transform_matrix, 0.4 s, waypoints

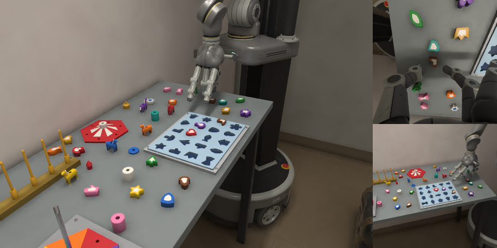R 347 188 853, 0 0 -100, 80 60 0, 38, tips 0 -32 176, 30 125 157, 0 30 178, -30 124 157. Base. Camera 910 1042 1278, -41 -77 -49, -88 48 -2
matrix: -0.596 0.803 -0.002 0.347 0.803 0.596 0.004 0.188 0.004 0.001 -1.000 0.853; gripper: 0.038; thumb: 0.000 -0.032 0.176; index: 0.030 0.125 0.157; middle: 0.000 0.030 0.178; ring: -0.030 0.124 0.157
base: 0.000 0.000 0.000

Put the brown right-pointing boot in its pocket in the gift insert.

matrix: -0.576 0.817 -0.001 0.348 0.817 0.576 0.005 0.183 0.004 0.002 -1.000 0.851; thumb: 0.000 -0.031 0.176; middle: 0.000 0.029 0.178
